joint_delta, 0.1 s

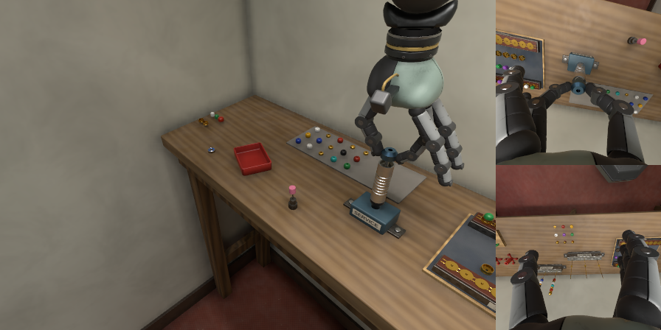R joints -25 128 15 103 -67 30 33, 476 -467 256, 0 0 -100, 0 100 0, 126, tips 0 -75 145, 23 74 147, 0 74 147, -23 74 147. L joints 107 4 -123 68 -64 29 70, 628 31 153, 0 -4 -100, -7 100 -4, 18, tips 0 19 145, 23 -85 142, 0 -17 146, -23 -85 142. Torso joints 786. Base. Camera 220 -122 442, 50 61 -61, 74 -67 -7

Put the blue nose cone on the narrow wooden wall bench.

R501500500501500500500500 L522502508503482515495485t500490496i500505503m500513495r500503502 B500500500
